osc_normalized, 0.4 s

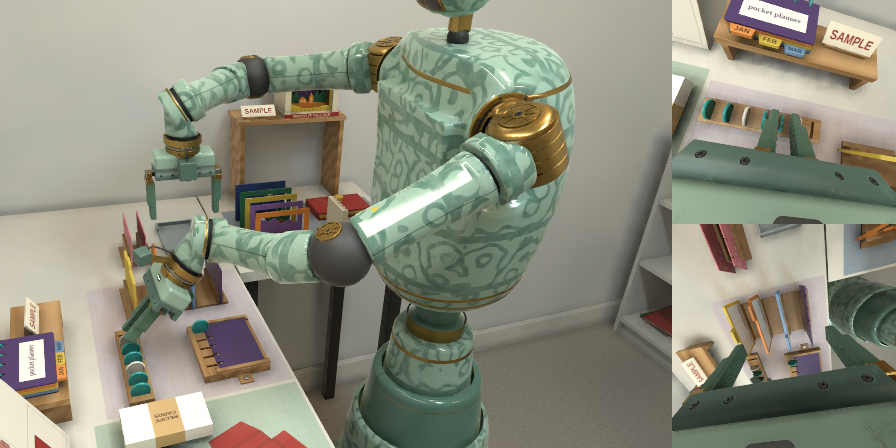R 494 -179 993, 0 0 -100, -100 -8 0, 110. L 613 19 863, 64 5 -77, 8 -100 0, 16. Base. Camera 628 980 1546, -33 -83 -44, -94 33 8

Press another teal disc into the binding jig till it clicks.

[0.000, 0.000, 0.000, 0.000, 0.000, 0.000, -1.00, 0.003, -0.004, -0.034, 0.000, 0.000, 0.000, 0.70, 0.000, 0.000, 0.000]
